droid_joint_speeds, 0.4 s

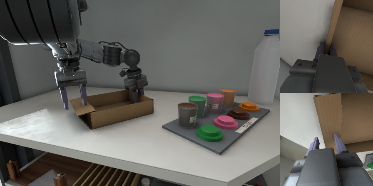R joints 0 20 -85 108 -4 -88 -8, 70 29 74, 2 1 -100, 99 15 3, 53. L joints -8 5 -36 91 25 -73 -70, 347 84 22, 17 2 -99, -98 -14 -17, 20. Torso joints 756. Base. Camera 70 -589 265, 37 89 -27, 92 -39 -3

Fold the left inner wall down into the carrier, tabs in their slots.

[0.97, -0.18, -1.30, 0.02, 0.35, -0.07, 0.91, 0.44, 0.05, -0.24, 0.37, -0.10, -0.30, -0.44, -0.13, 0.54, 0.002, 0.000, 0.000, 0.000]
